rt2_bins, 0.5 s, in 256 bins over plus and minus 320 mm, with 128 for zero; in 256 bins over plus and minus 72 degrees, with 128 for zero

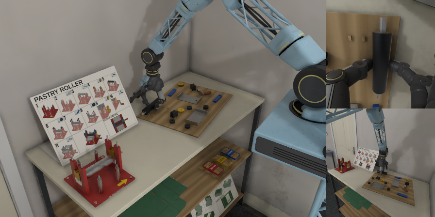R 805 -52 886, 4 0 -100, 99 10 4, 27, tips 0 -27 175, 30 112 167, 0 24 177, -30 111 168. Camera -66 1014 1707, 51 -68 -52, -80 -60 -1

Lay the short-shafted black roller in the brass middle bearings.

0 128 128 139 128 128 128 234 128 128 128 128 123 130 128 128 128 128 125 130
